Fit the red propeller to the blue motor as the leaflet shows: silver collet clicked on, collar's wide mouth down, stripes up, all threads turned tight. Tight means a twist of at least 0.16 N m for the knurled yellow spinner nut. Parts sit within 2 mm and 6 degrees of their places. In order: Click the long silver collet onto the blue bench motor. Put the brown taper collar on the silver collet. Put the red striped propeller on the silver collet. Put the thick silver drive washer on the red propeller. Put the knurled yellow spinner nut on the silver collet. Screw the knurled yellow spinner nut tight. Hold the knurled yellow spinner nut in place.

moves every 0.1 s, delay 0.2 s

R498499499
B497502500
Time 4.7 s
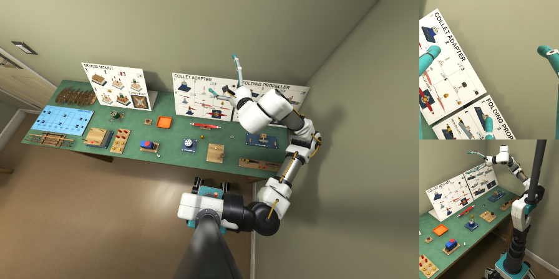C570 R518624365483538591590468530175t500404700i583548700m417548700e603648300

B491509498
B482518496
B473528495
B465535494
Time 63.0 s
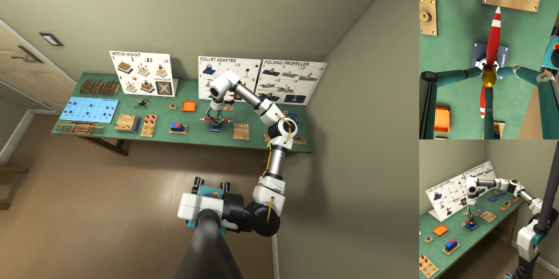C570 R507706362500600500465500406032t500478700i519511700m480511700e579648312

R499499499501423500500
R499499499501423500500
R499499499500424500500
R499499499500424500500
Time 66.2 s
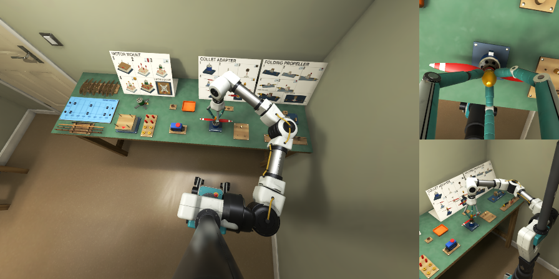C570 R507707361500600500590500456021t500483699i515508699m486509699e580648312

R499498499500577500500
R499499499499577500500
R499499499499577500500
R499498499500577500500
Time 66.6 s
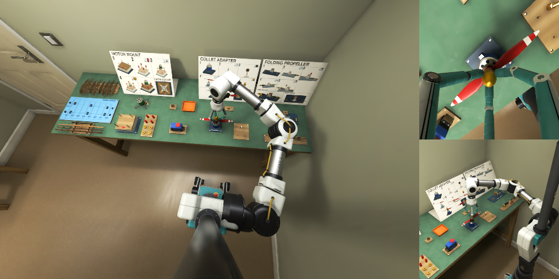C570 R507707361500600500522500403021t500483699i515508699m486508699e580648312

R499498499500577499500
R499498499500577500500
R499499499500578500500
R499499499500578500500
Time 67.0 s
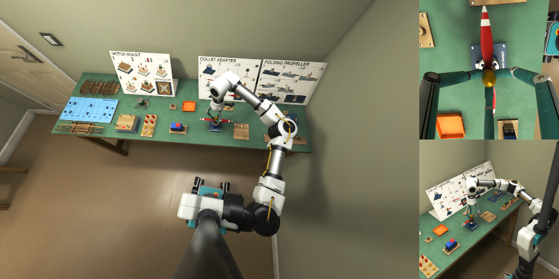C570 R507707361500600500430500429021t500483699i514509699m486508699e580648312

R499498499500573500500
R499498499500552500500
R499498499500528500500
R499498499500510500500
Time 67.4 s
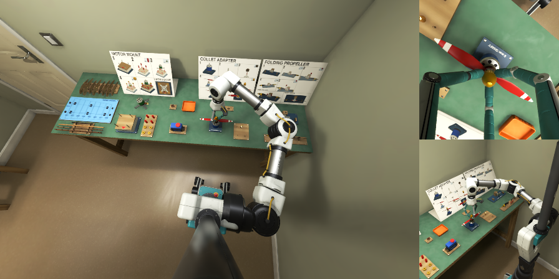C570 R507707362500600500401500510021t500483699i514509699m486508699e580649312

hold
hold
hold
hold
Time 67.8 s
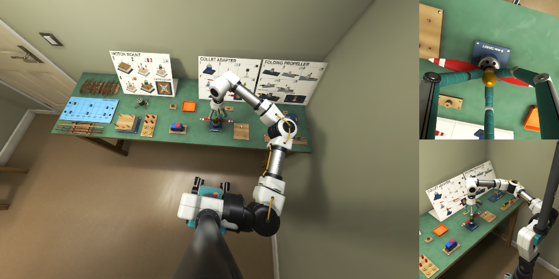C570 R507707361500600500406500534021t500483699i514509699m486508699e580649312

hold
R499497499
hold
Rm517489493
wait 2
Rt500506498i491495497m508494497
R499498499500495500500t500499500i499500500m500499500
R499498499500474500500i501501500m499500500
R499498499500450500500t500499500i501501500m499501500
R499498499500433500500t500498500i502501500m499501500
R499499499500426499500m498502500
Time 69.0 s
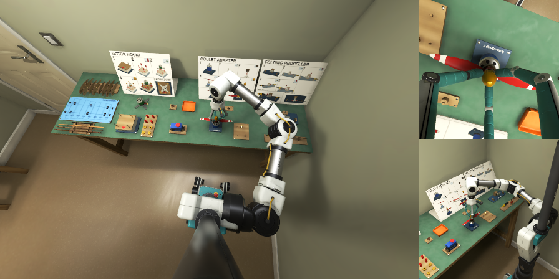C570 R507706362500600500402500520024t500482699i516510700m484509700e580649312

R499499499500424499500i502500500
R498499499500423500500t500499500i502500500
R498499499500423500500t500499501m499501500
R499499499500423500500t500498501i501501500
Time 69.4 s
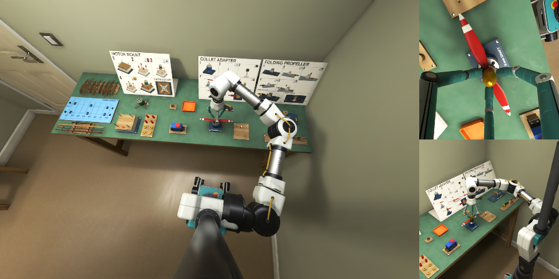C570 R507706362500600500414500449028t500480699i518511700m482510700e579648312

R499499499501423500500
R499499499501423500500t500499500
R499499499500423500500
R499499499500424500500
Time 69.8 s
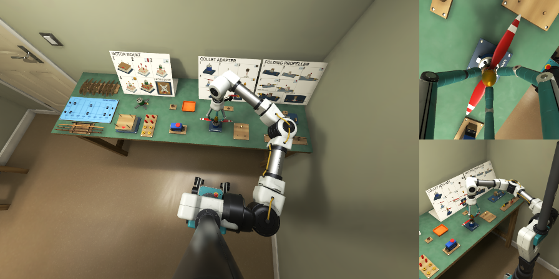C570 R507706362500600500497500400032t500478700i519511700m481511700e579648312

R499499499500424500500
R499499499500424500500
R499499499500423500500
R499499499500423500500
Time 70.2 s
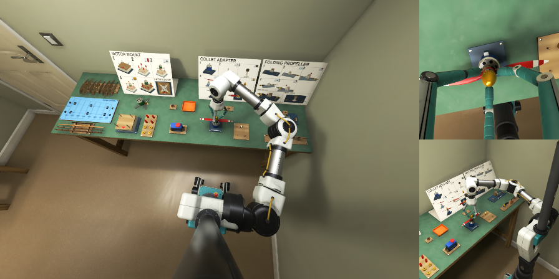C570 R507706362500600500576500435032t500478700i519511700m481511700e579648312

R498499499500423500500
R499499499500423500500
R499499499500423500500
R499499499500423500500
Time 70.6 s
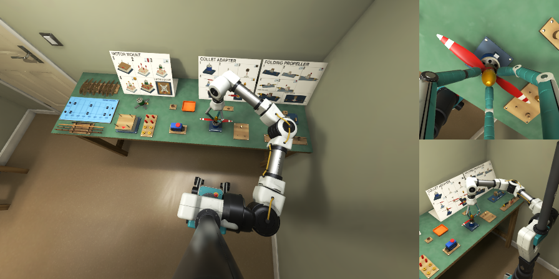C570 R507706362500600500598500518032t500478700i519511700m481511700e579648312

R499499499500423500500
R499499499500424500500
R499499499500424500500
R499499499500427500500t500503500i497498500m503498500
